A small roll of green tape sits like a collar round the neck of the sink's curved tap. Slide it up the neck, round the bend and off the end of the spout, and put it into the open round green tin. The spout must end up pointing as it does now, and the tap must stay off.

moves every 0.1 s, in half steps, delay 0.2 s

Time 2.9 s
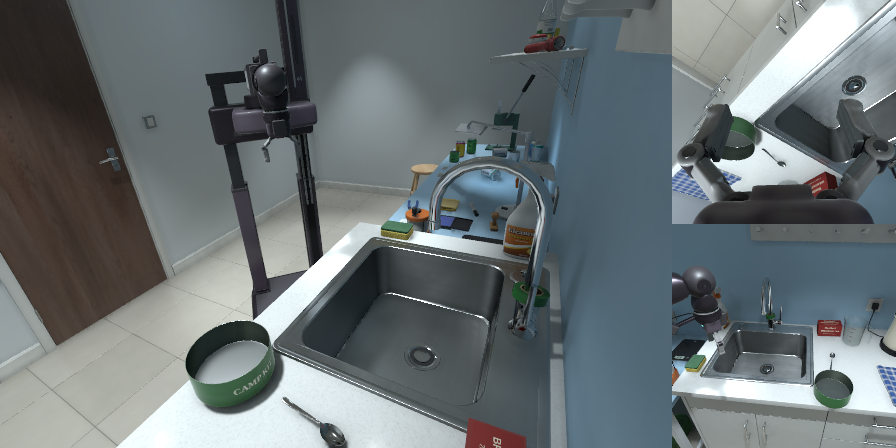C525 R460554469500600501596500526070e454505492

hold
R500504500
R500518500e500518500
R500536500e500534500
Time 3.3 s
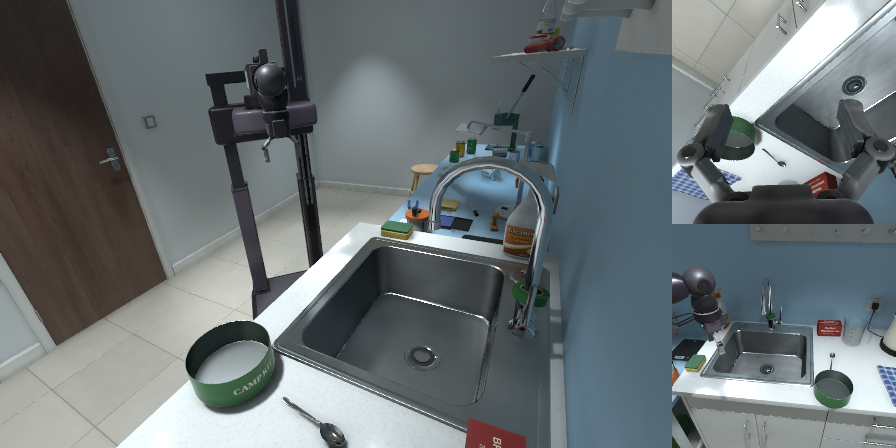C525 R460554469500600501596500526070e454505492

R500550500e500544500
R500556500e500546500
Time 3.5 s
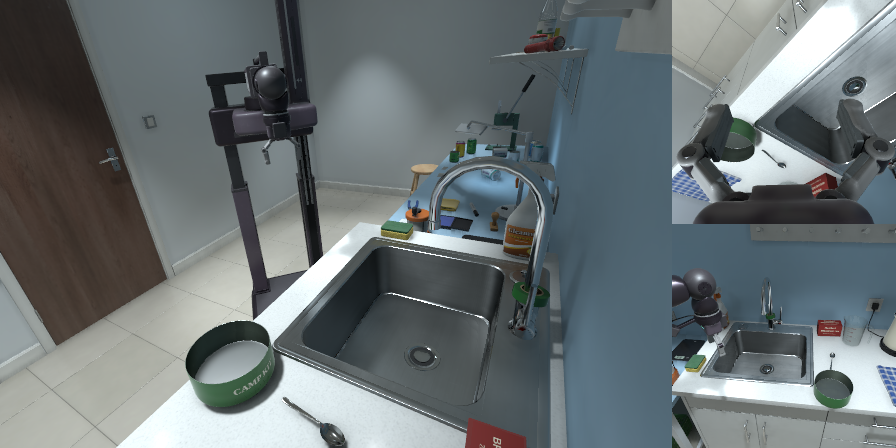C525 R460556469500600501596500527070e454507492

R500558500e500544500
R500556500e500544500
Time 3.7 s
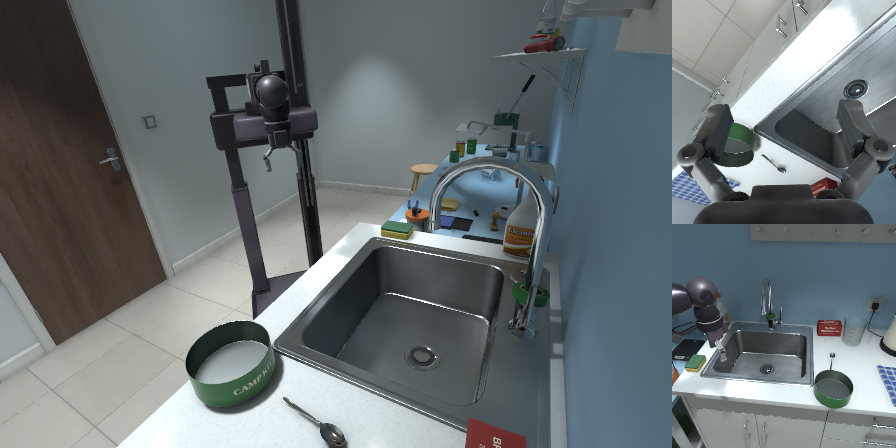C525 R460562469500600501596500527070e454511492

R502548499e500544500
R502534499e500534500
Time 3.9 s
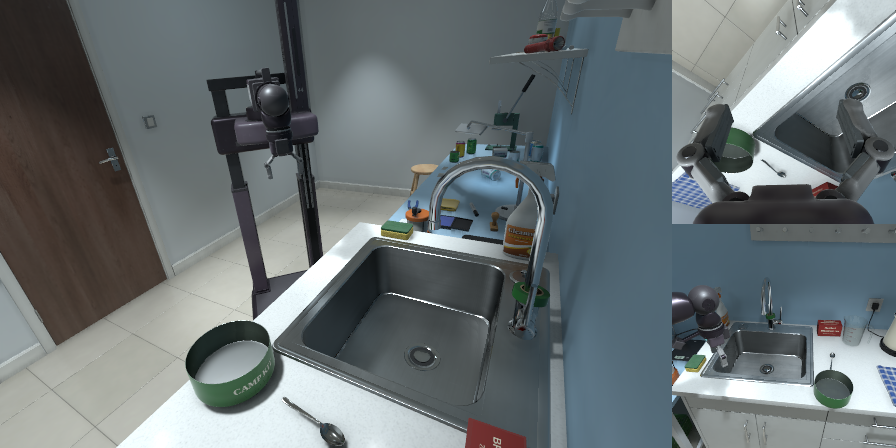C525 R460567469500600501596500527070e454517492

hold
hold
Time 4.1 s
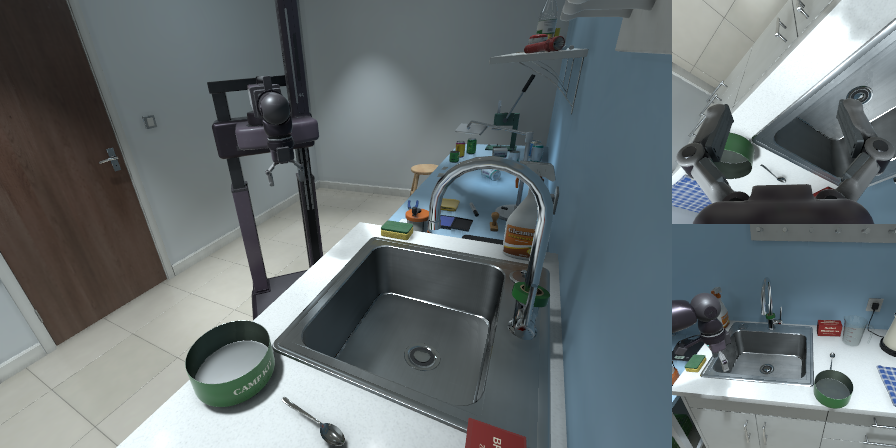C525 R460572469500600501596500527070e454522492

hold
hold
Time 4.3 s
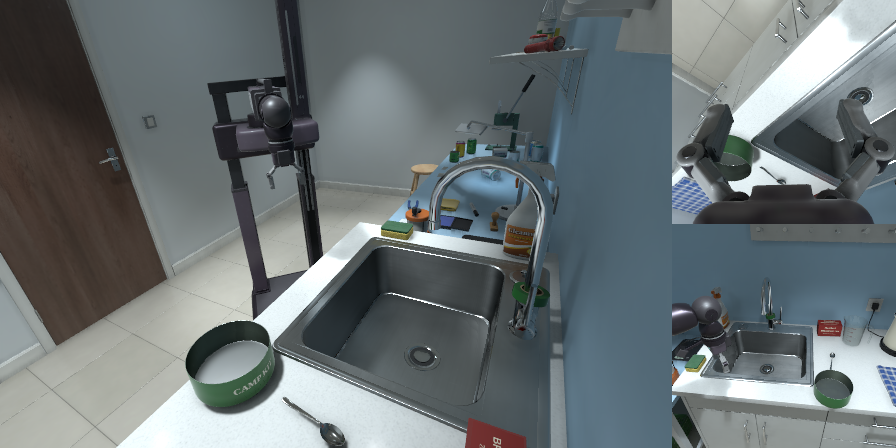C525 R461572469500600501596500526070e454524492

hold
R501500493497496503500
R503498488494490507500
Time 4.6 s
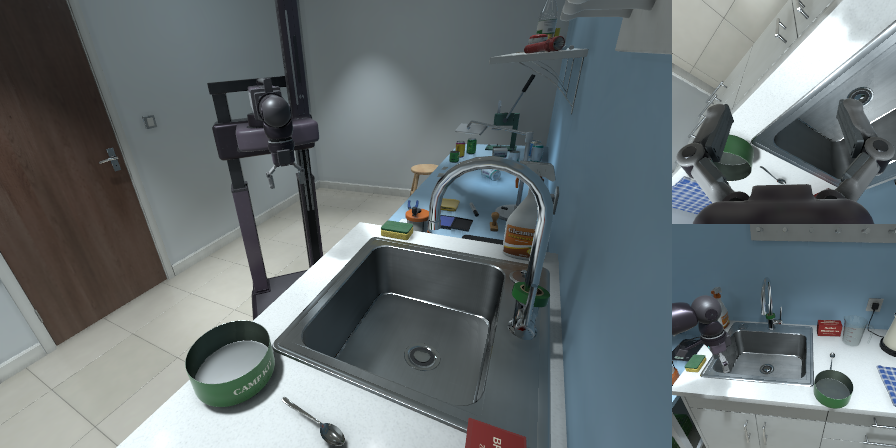C525 R461572469500600501596500527070e454523492

R508498477491484510500
R513498468487478516500
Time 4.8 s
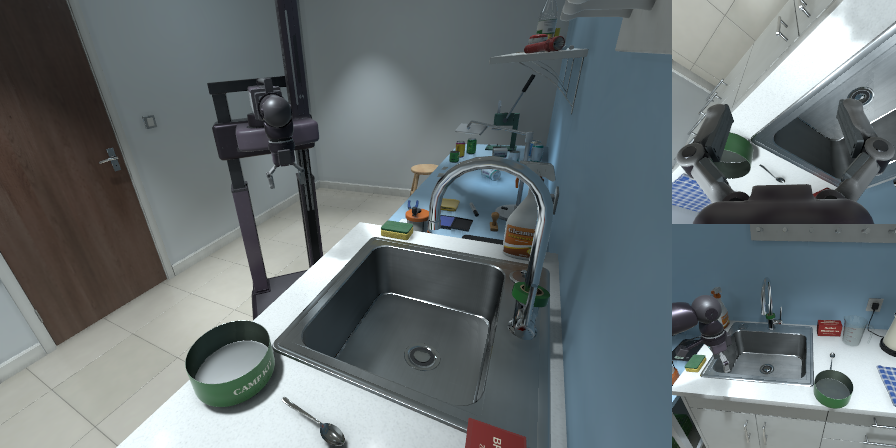C525 R461572468498600499596502529070e454523492

R517496462486472519500
R520494461484470520500
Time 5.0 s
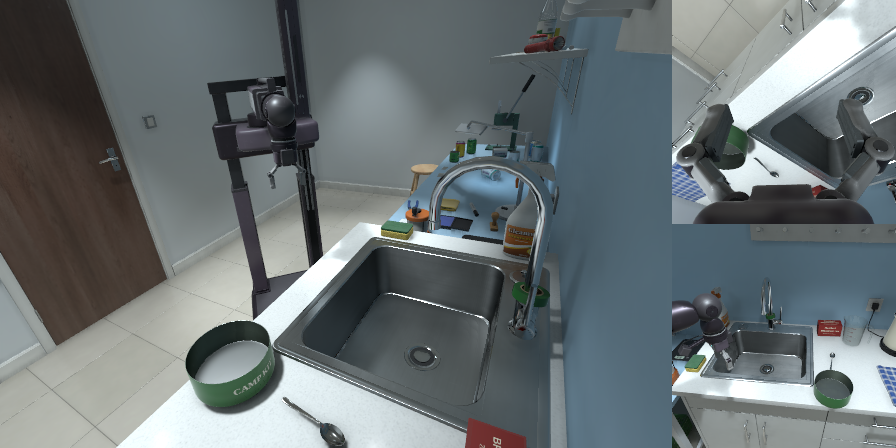C525 R462572464492599494592510537070e458523491

R522492460484472520500
R523490462485472522500
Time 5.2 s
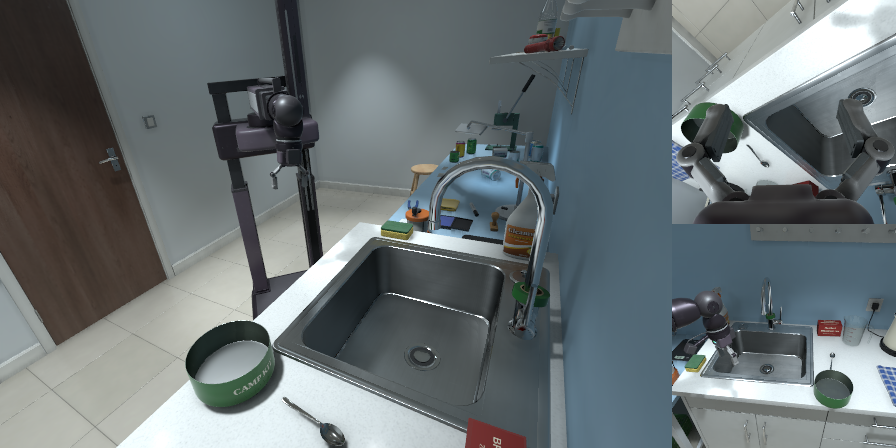C525 R464571461488599489588516544070e461523490

R525488461487472521500
R527486460487470521500
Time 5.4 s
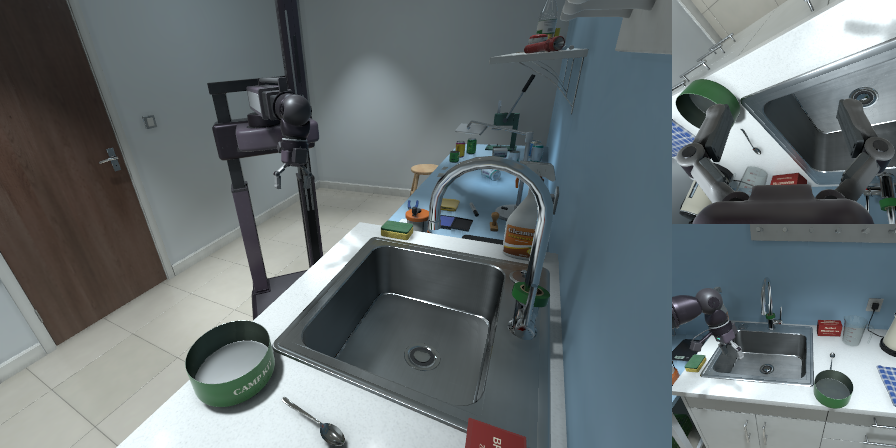C525 R466570457482597482582525552070e465523489

R528484460488470523500
R528482460488472523500
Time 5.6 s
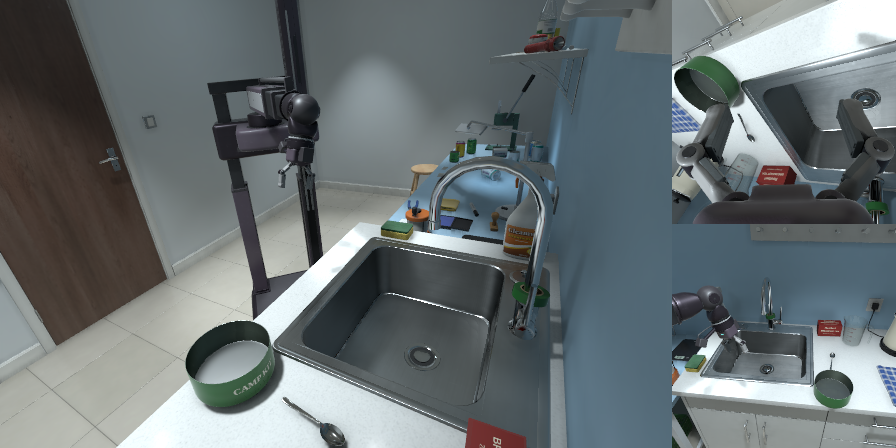C525 R469569453477594475573534559070e470523488

R531482461488472523500
R533480460488472523500
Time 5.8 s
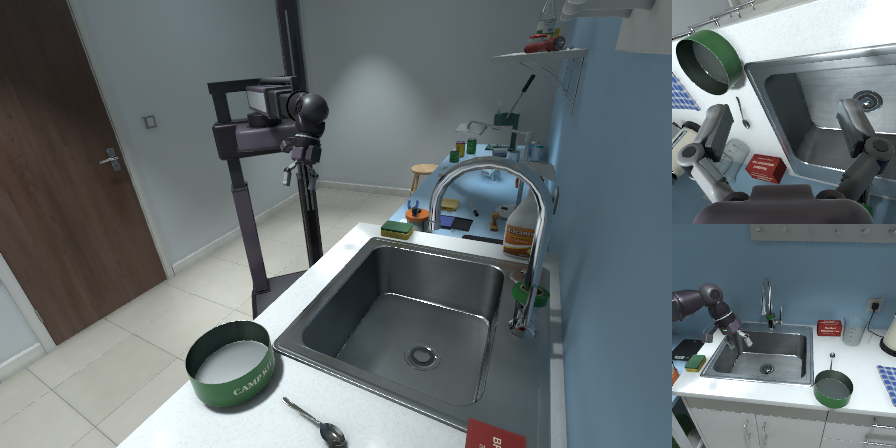C525 R472567448472590468563543565070e474523487

R537478460488472523500
R537476460489472524500
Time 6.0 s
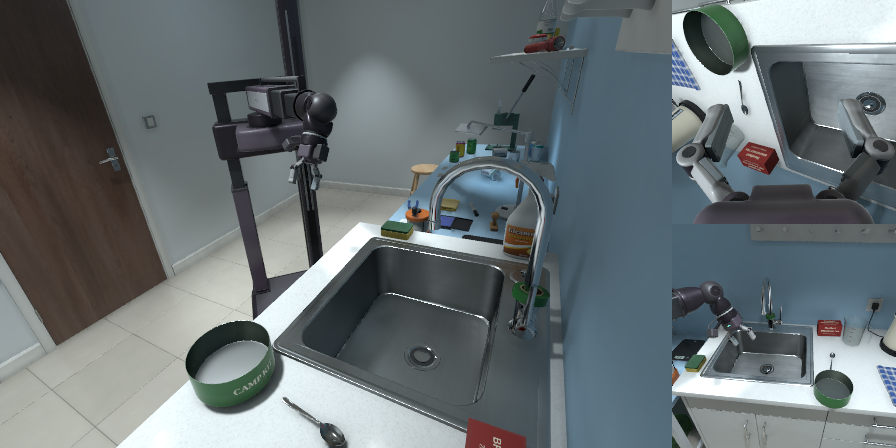C525 R475565444468586461552550569070e479523485

R540476461491472524500
R543476462489472524500
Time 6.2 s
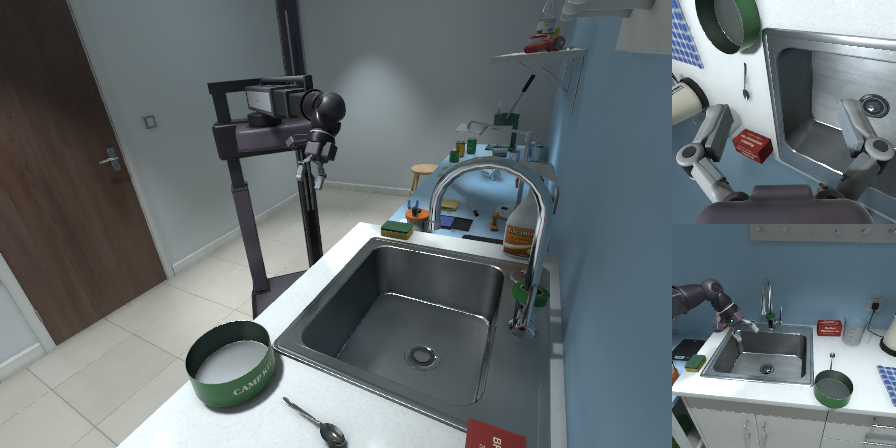C525 R479563440465582454540557571070e484523484

R544474461489474524500
R547474462489474526500
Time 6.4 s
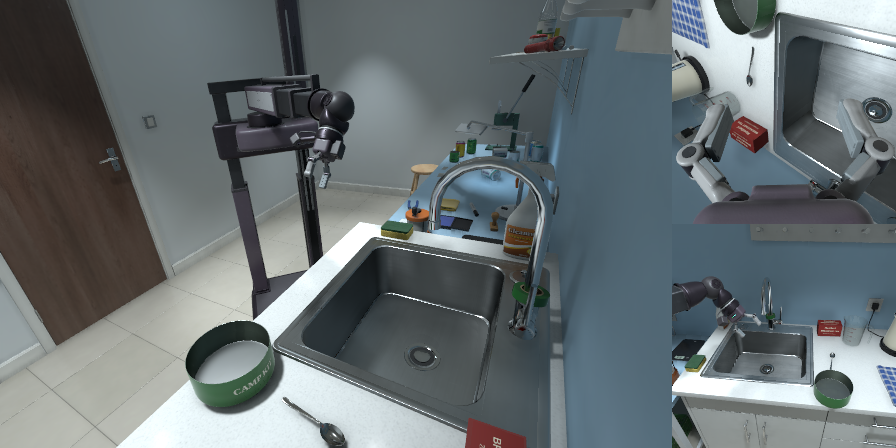C525 R484561435463577447527563573070e489523483

R548472464491474525500
R550472465489474526500
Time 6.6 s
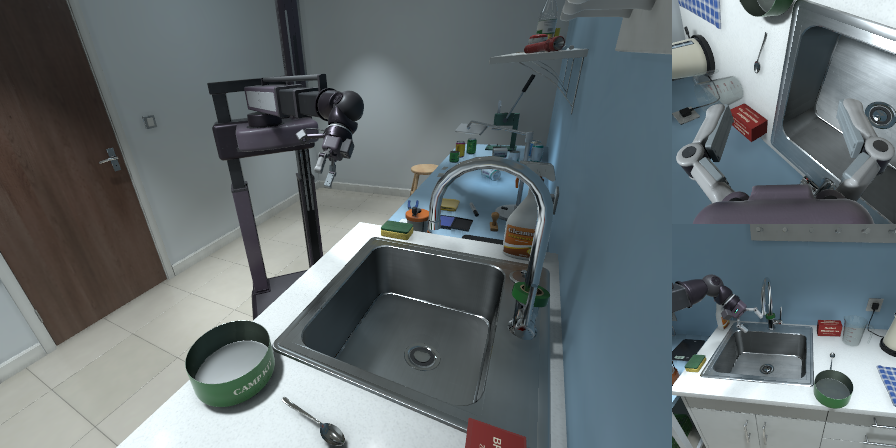C525 R489558431462571441514568572070e494523482

R553470466489474526500
R556470467489474526500
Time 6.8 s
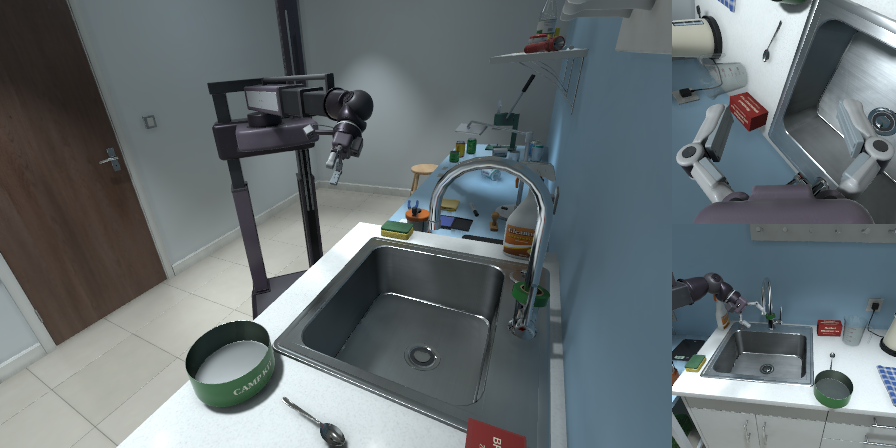C525 R494555427461565435499571571070e499523480

R559468466490474528500
R560470468492476527500
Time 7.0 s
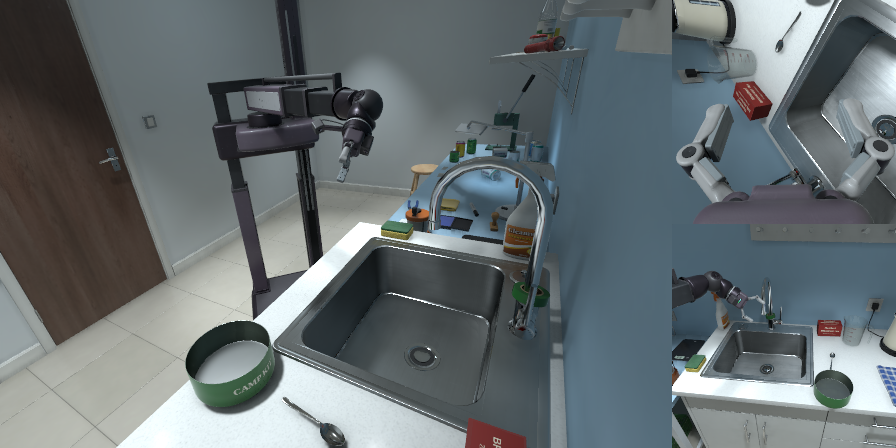C525 R500552424462558428485573567070e504523480

R563470469492478527500
R564468472490478528500
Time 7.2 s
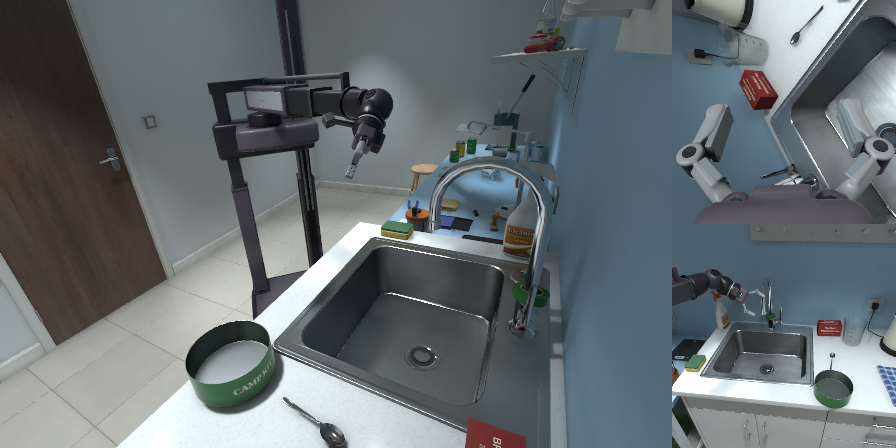C525 R506549420463552423471573562070e509523478

R566466472490476528500
R569466473491476530500
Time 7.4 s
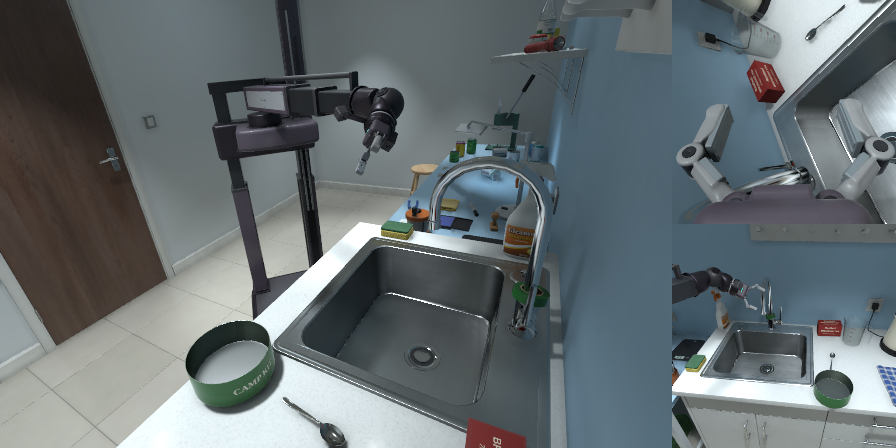C525 R513546417464546418459571557070e515523477

R570468475489478531500
R573470477489480531500
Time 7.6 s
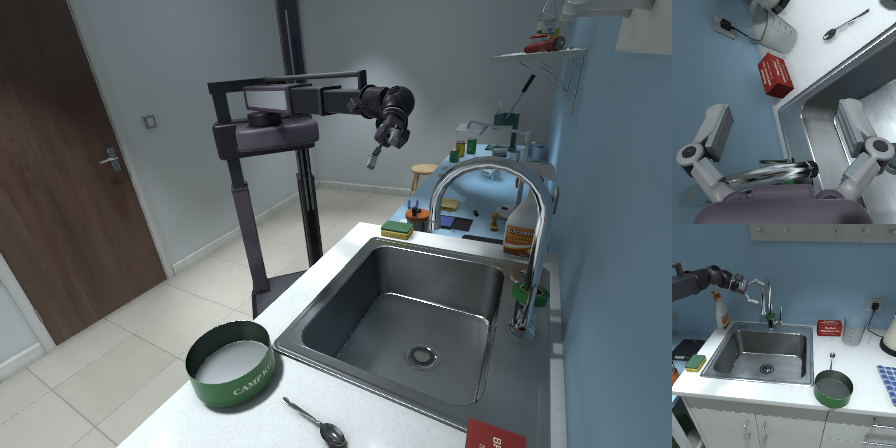C525 R521542414468539414447568551070e520523476

R576470479489480531500
R576468479489480531500
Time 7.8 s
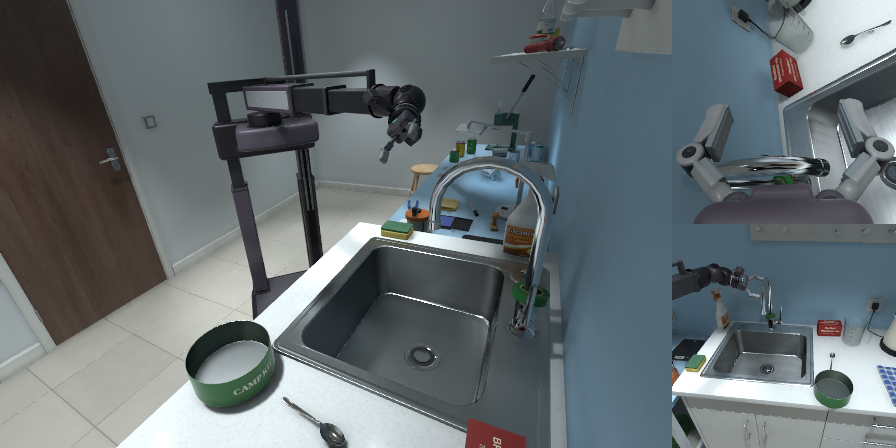C525 R528539411470532410435563543070e526523475

R578468480489480531500
R582470482489480531500
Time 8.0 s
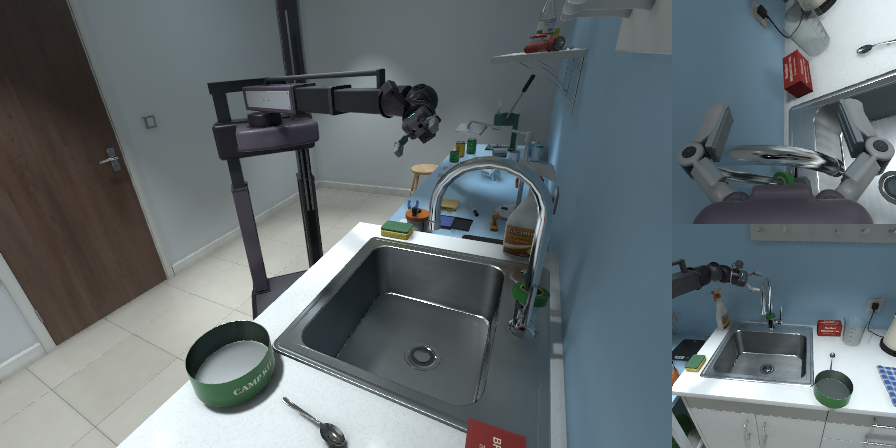C525 R537536409474525407425556536070e532523474

R584470484489480531500
R585470485489482531500
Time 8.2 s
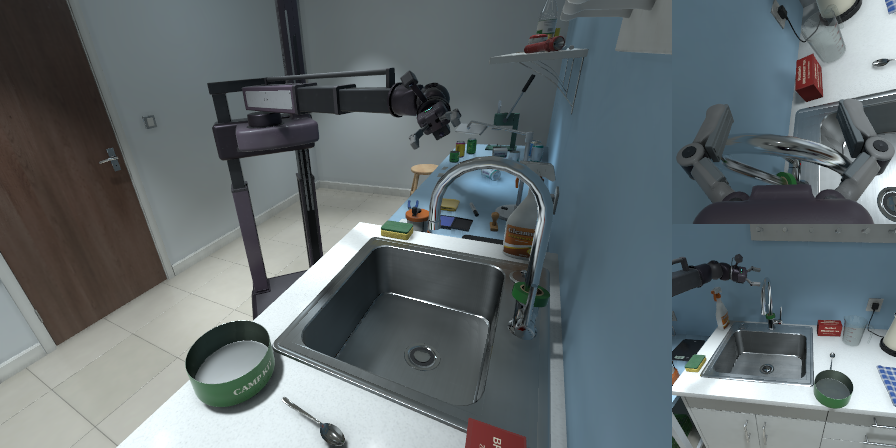C525 R545532407478519404417548528070e538523473

R588470486487482532500
R589472488487482532500
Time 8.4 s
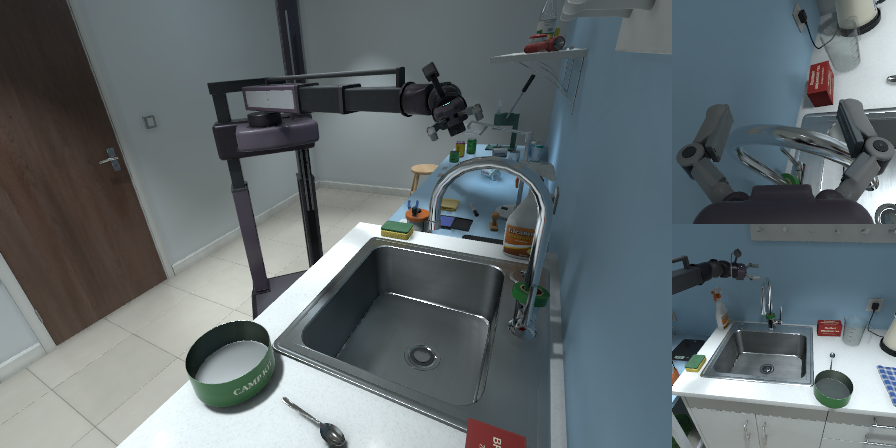C525 R555529405483512402410539520070e545523471

R589474490487484532500
R590474492487484532500
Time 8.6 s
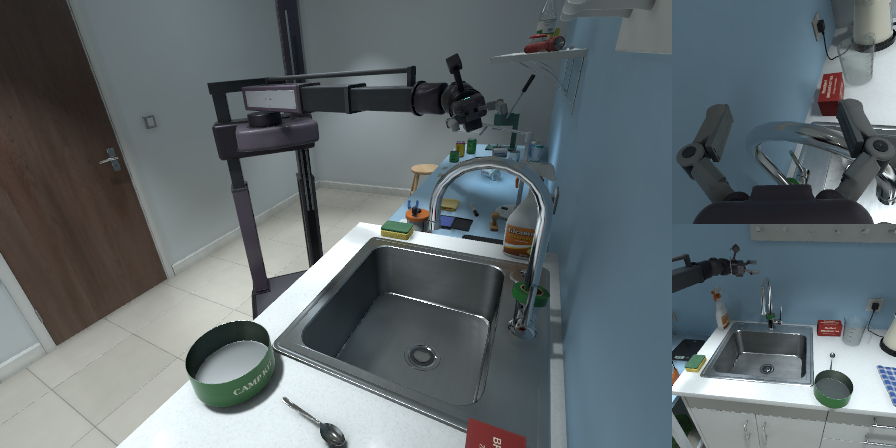C525 R564526404488506401405528513070e551523470

R585476494488486529500
R572480495489488524500
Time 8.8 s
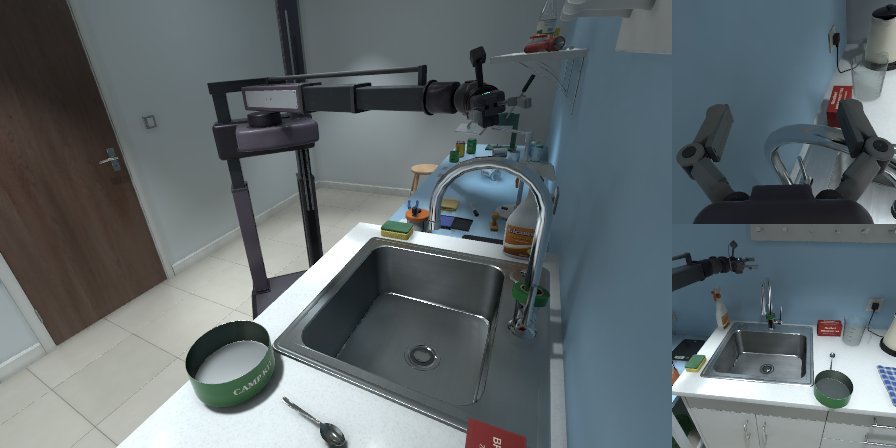C525 R576523403495499400401515504070e561523469

R551486498493490518500
R530492498496494511500
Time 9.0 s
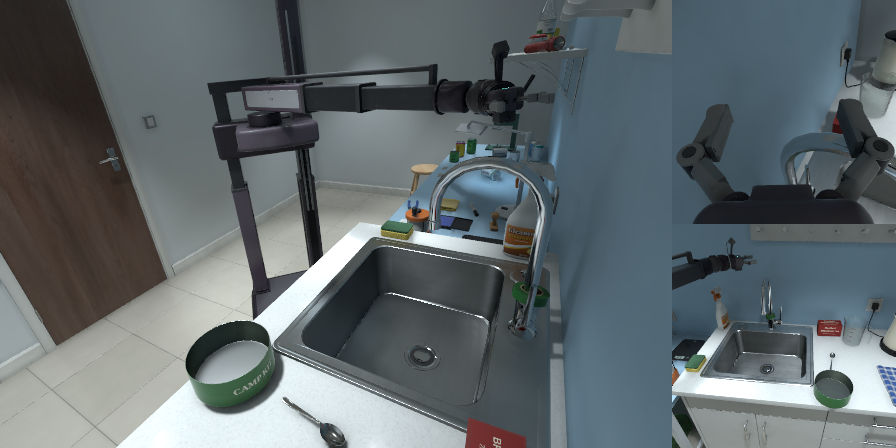C525 R583521403499496400400507501070e564523468

R513496499
R504498500
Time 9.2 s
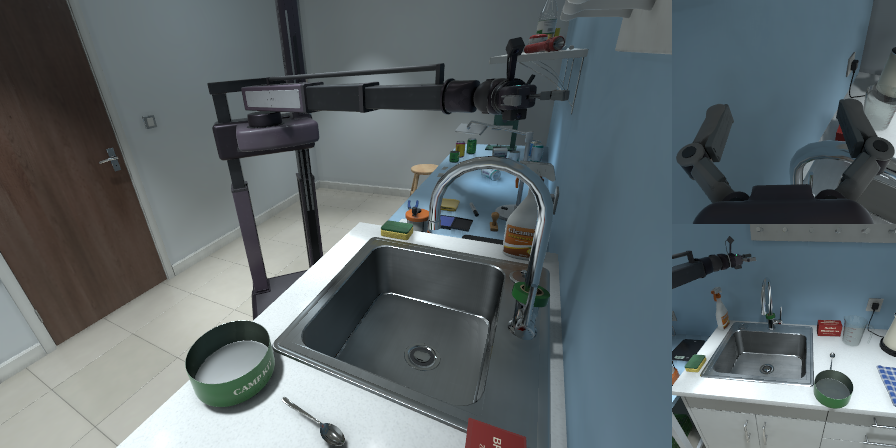C525 R588520402502494400400501498070e568523468

R500498500500500500500
hold
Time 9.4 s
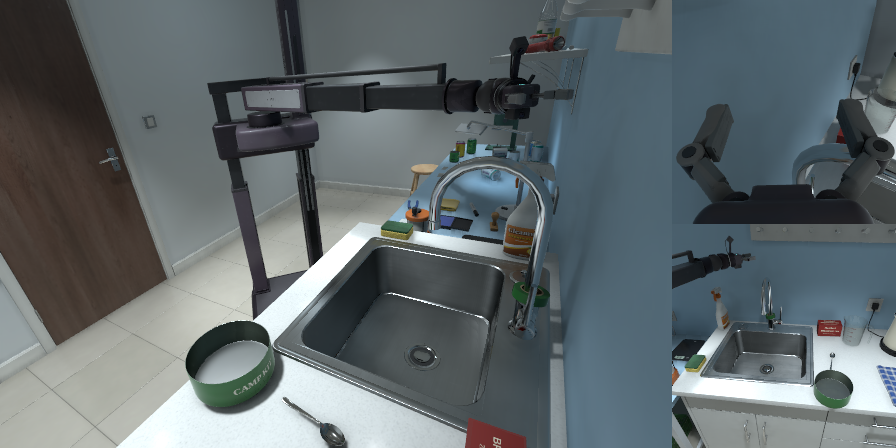C525 R589520402503493400400500497070e570523468

hold
R500504500
R500510500e500510500
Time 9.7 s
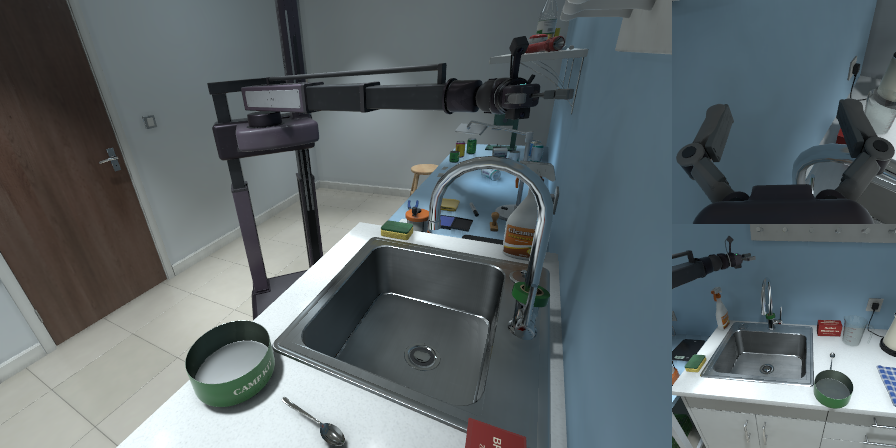C525 R589520402503493400400500497070e570523468

R500518500e500518500
R500526500e500526500
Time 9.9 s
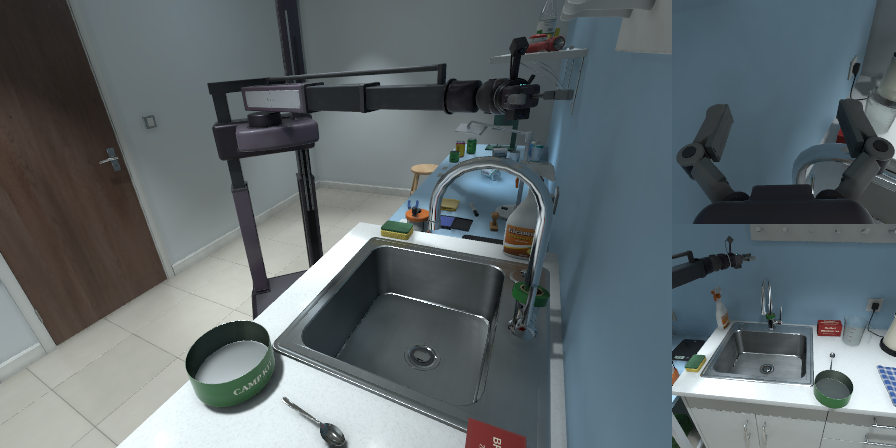C525 R589520402503493400400500497070e570524468

R500534500e500534500
R500540500e500540500
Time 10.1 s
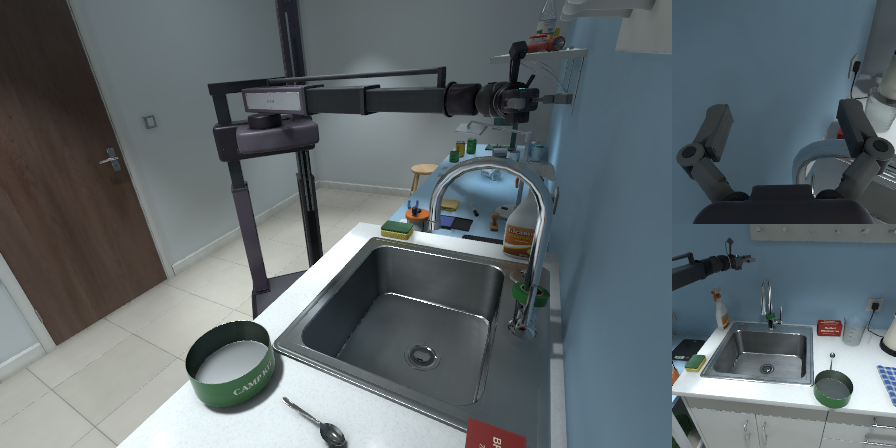C525 R589523402503493400400500497070e570525468

R500546500e500542500
R500552500e500544500
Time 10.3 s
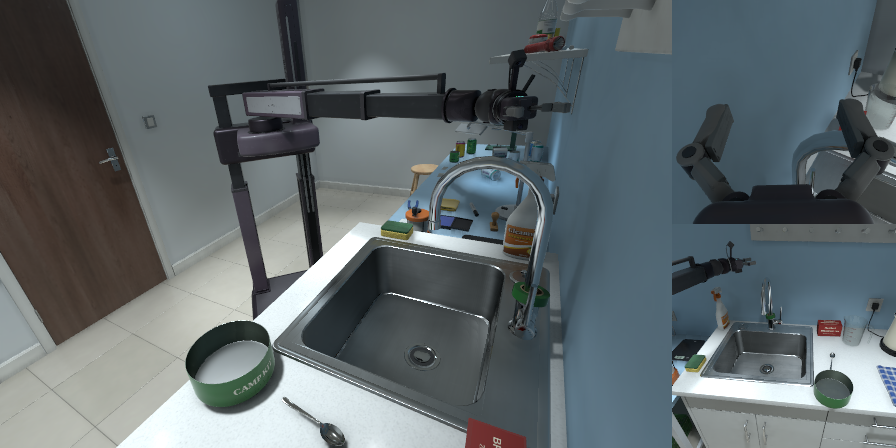C525 R589527402503493400400500497070e570529468

R500558500e500544500
R500554500e500544500
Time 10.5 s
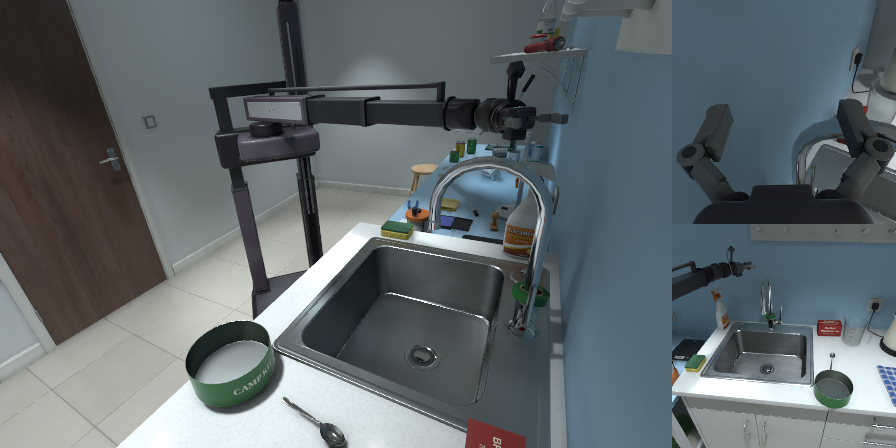C525 R589532402503493400400500497070e570534468

R500552500e500544500
R500550500e500544500
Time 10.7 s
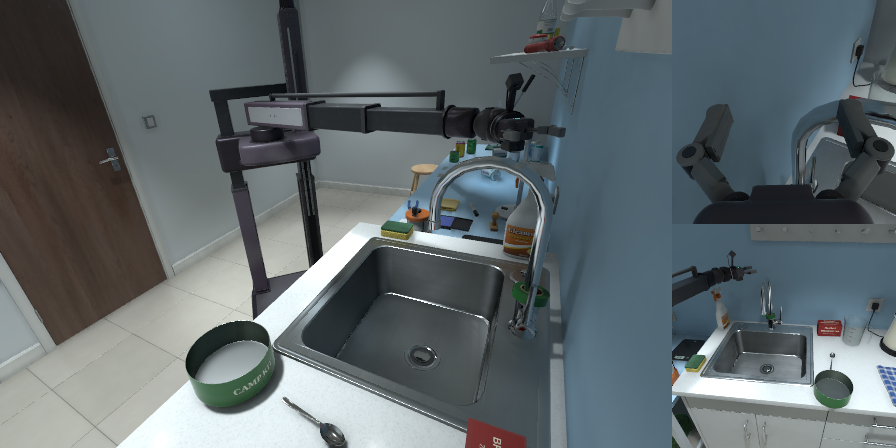C525 R589537402503495400400500497070e570539468

R500552500e500544500
R500550500e500544500
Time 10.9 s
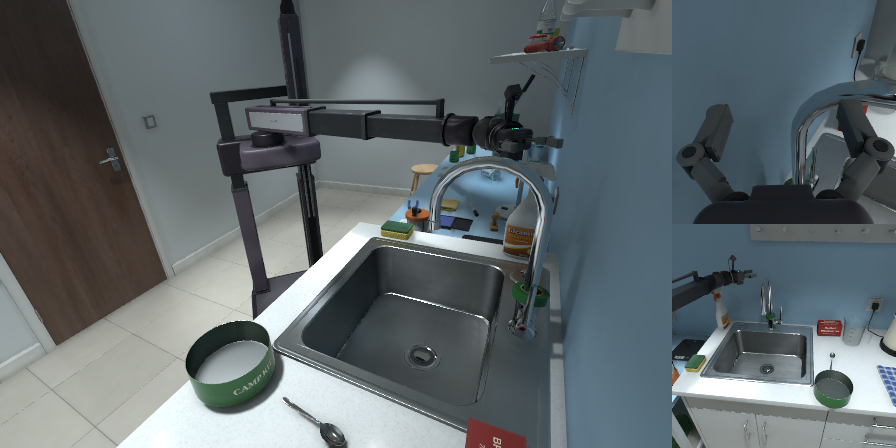C525 R589542402503495400400500497070e570544468

R500550500e500544500
R500550500e500544500
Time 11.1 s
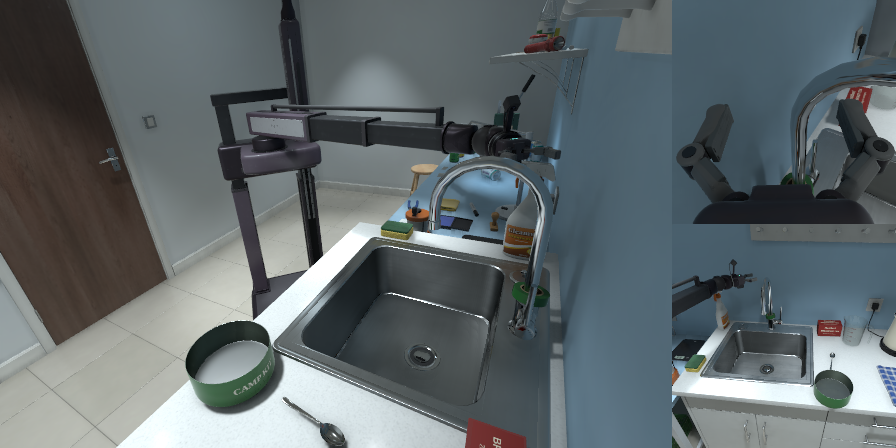C525 R589548402503495400400500497070e570549468

R500550500e500544500
R500550500e500544500
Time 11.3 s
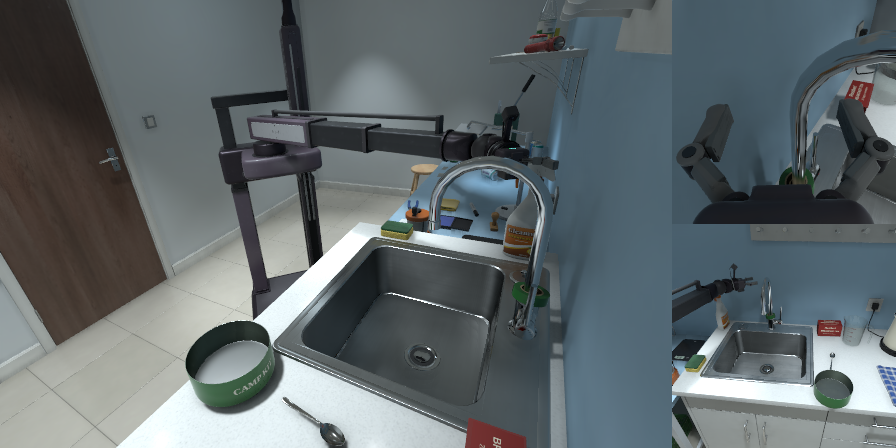C525 R589552402503495400400500497070e570554468

R500552500e500544500
R500548500e500544500
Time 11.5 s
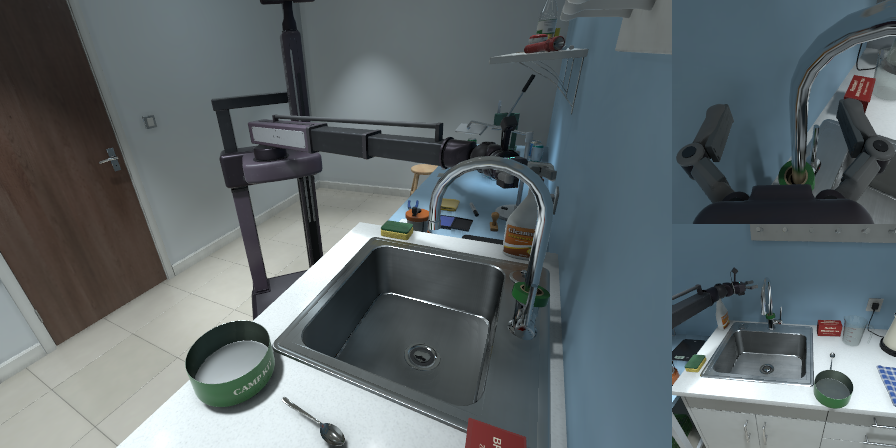C525 R589557402503495400400500497070e570559468

R500548500e500544500
R500550500e500544500
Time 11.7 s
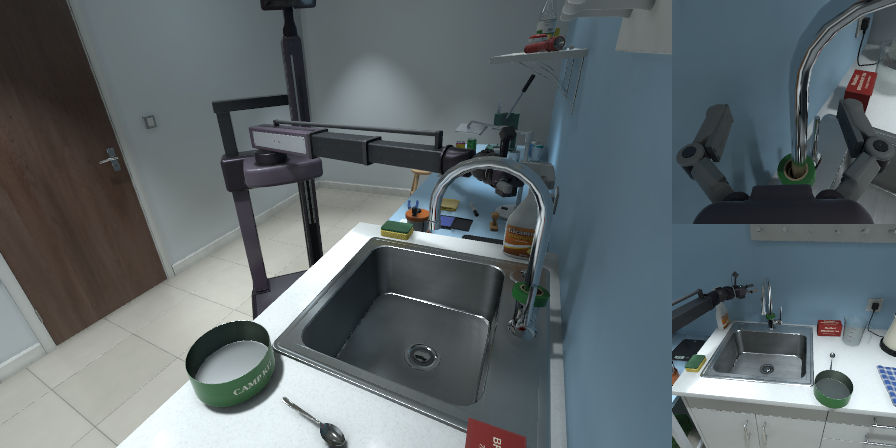C525 R589562402503495400400500497070e570564468

R500550500e500544500
R500550500e500544500
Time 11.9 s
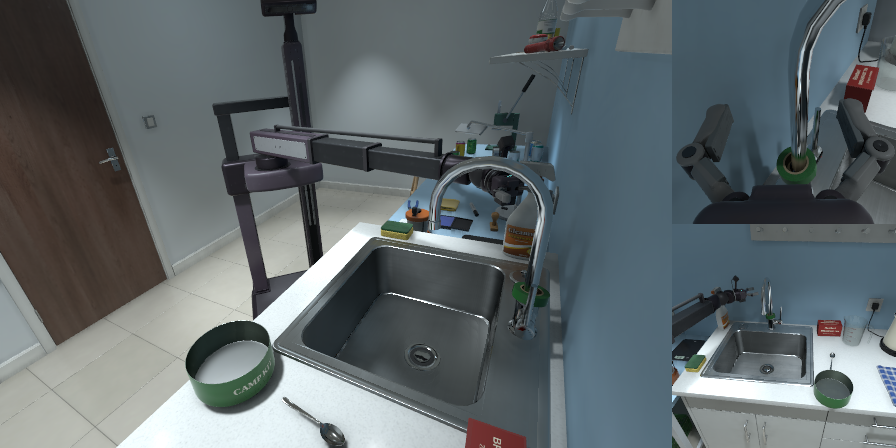C525 R589567402503495400400500497070e570569468

R500550500e500544500
R500552500e500544500
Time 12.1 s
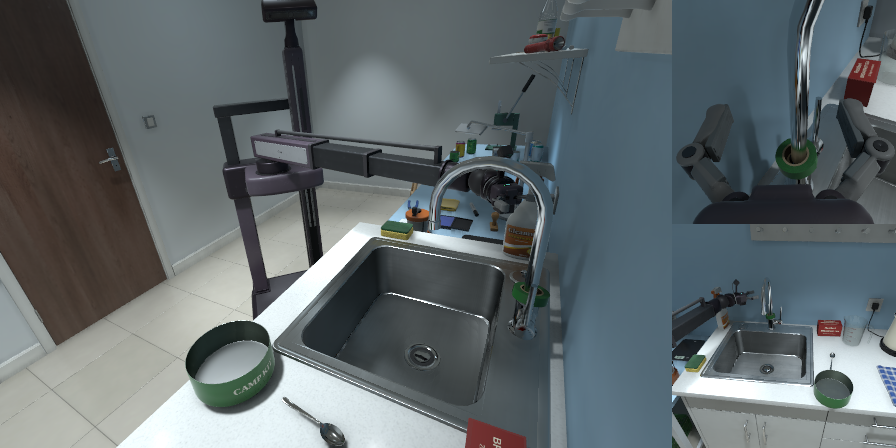C525 R589572402503495400400500497070e570574468

R500550500e500544500
R500552500e500544500
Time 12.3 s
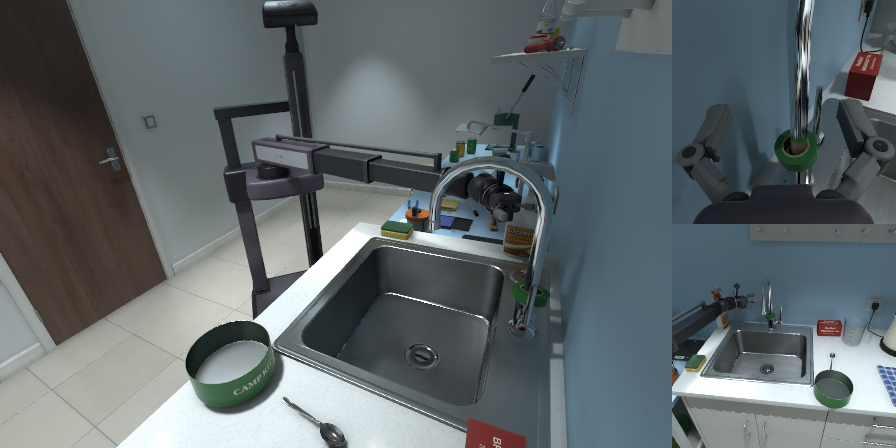C525 R589577402503495400400500497070e570579468

R500550500e500544500
R500550500e500544500
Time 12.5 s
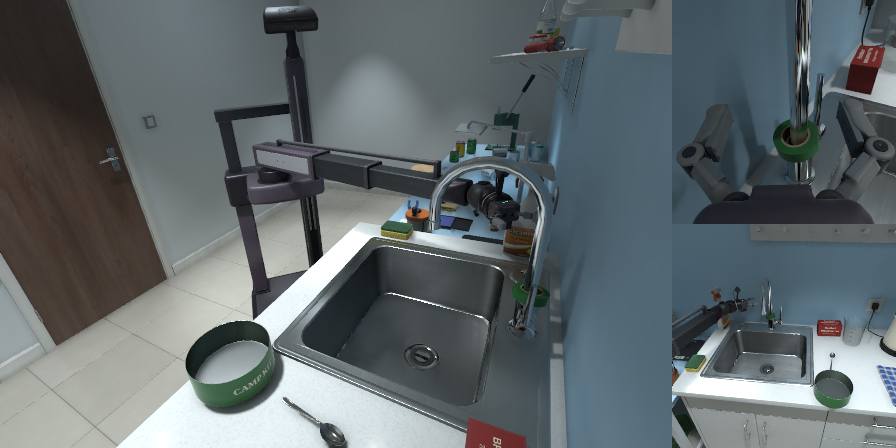C525 R589582402503495400400500497070e570584468

R500548500e500544500
R499548498e500544500
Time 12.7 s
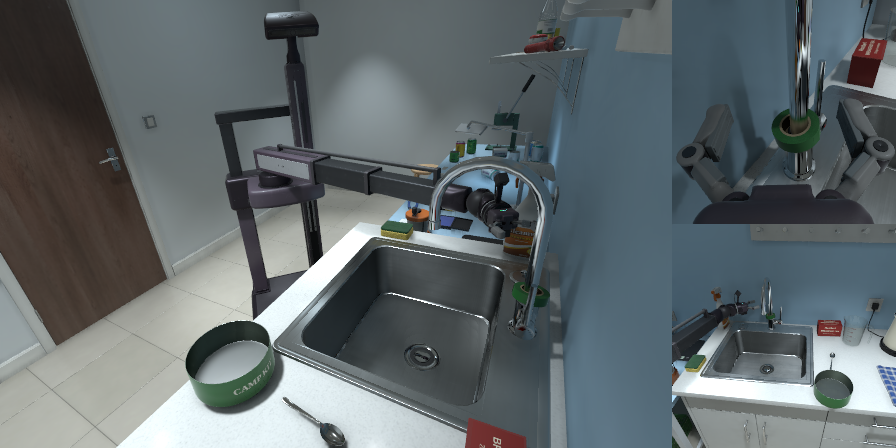C525 R589587402503495400400500497070e570589468

R499550498e500544500
R500550500e500544500
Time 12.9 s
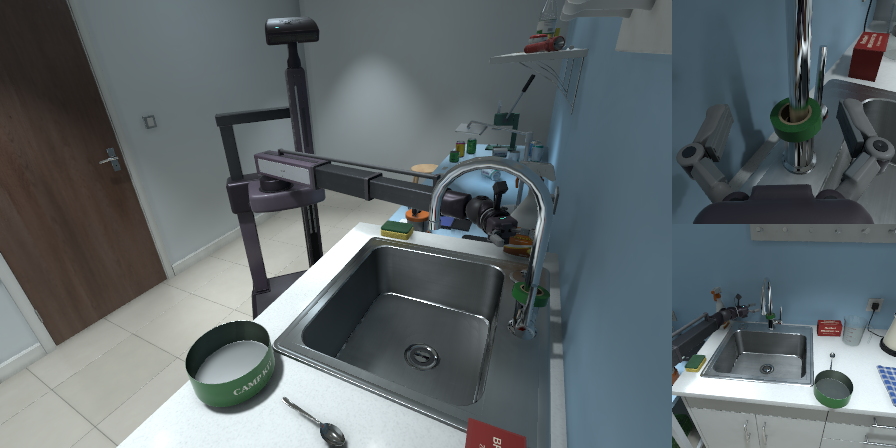C525 R589592402503495400400500497070e570594468

R500546500e500544500
R500540500e500544500
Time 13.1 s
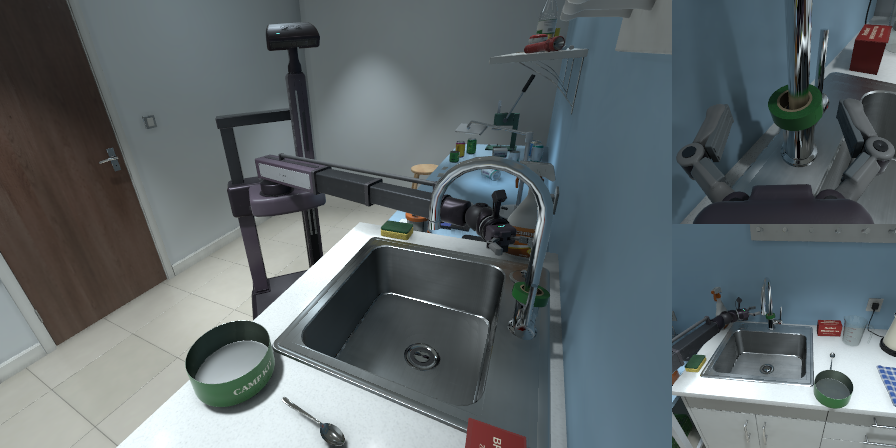C525 R589597402503495400400500497070e570599468

R500532500e500538500
R500524500e500526500
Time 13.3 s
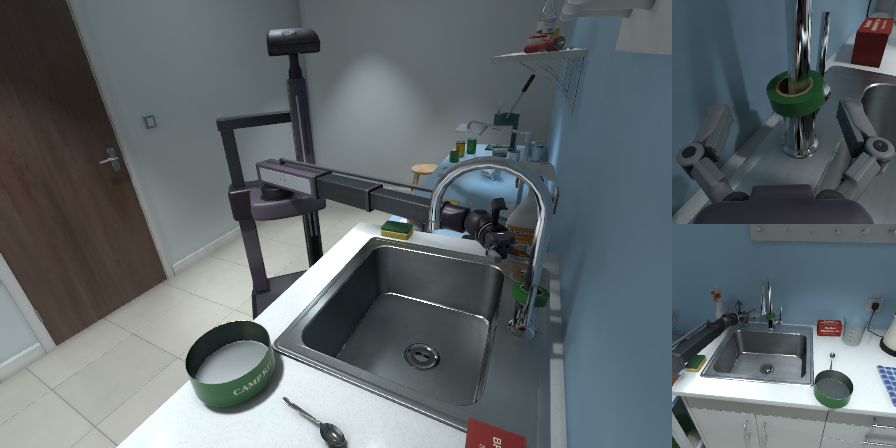C525 R589602402503494400400500497070e570604468

R498514501e500514500
hold
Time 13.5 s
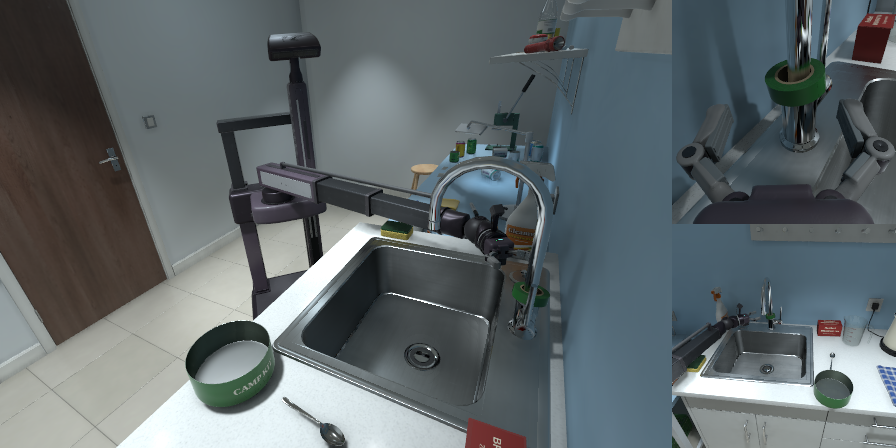C525 R589605402503493400400500497070e570608468

R500502500
hold
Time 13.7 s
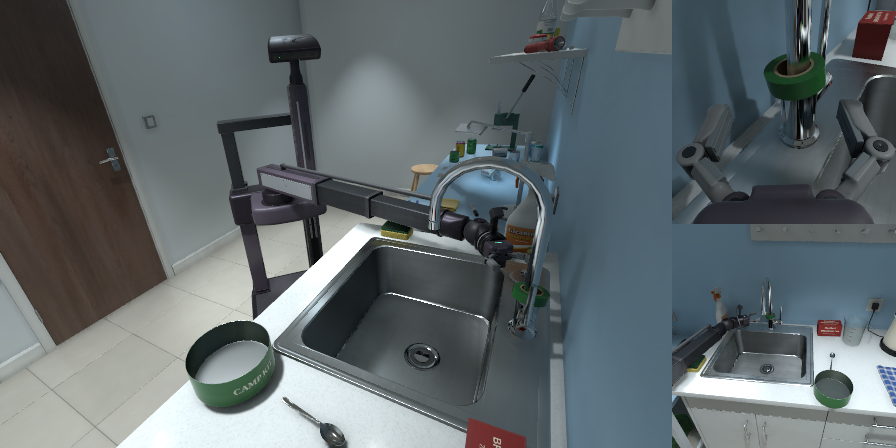C525 R589607402503493400400500497070e570610468

hold
R498504486501500506500
R496506469503502512500
R492512451508504518500
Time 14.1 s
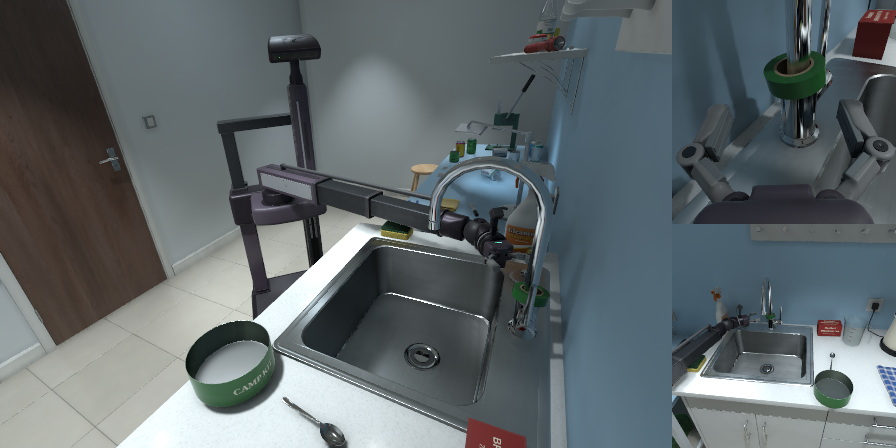C525 R589607402503493400400500497070e570610468

R491514443509504522500
R493510444504502515500
